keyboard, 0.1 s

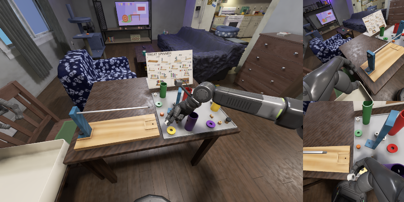R 82 444 330, -59 65 -48, 4 62 78, 18, tips 15 31 124, 24 64 125, 7 65 124, -11 42 56, -22 41 51. L -494 304 235, 35 94 -3, -9 0 -100, 26, tips 15 -26 124, 24 -67 126, 6 -67 126, -10 -41 66, -21 -39 60. Base. Head 6 37. Camera 578, -1 67 74, 100 1 0

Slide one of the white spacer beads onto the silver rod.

R> a4 r4 w7 k2 e2 j3 x15
